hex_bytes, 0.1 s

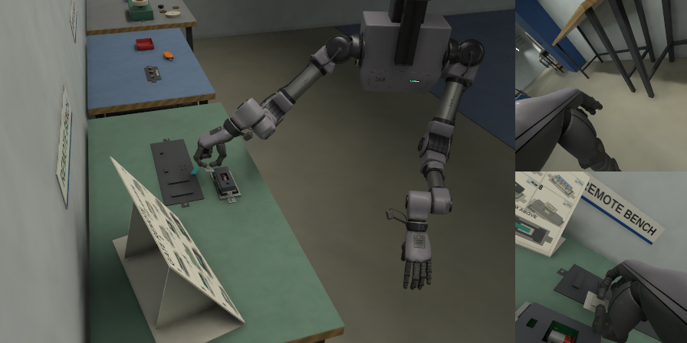R -159 814 1207, -20 97 -14, -96 -23 -18, 2, tips 15 33 109, 22 56 110, 5 45 64, -12 42 57, -27 39 53. L 474 1077 1009, 0 100 0, 11 0 99, 96, tips 15 12 123, 26 -105 124, 5 -106 125, -16 -106 122, -40 -102 103. Base. Camera 1673, 0 57 82, 100 0 0

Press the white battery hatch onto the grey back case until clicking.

84477B80E8C579D831FFF800800800800800800800800800800800800800800800800800800800800800000800800800800800800800800800800800800800800800800800800
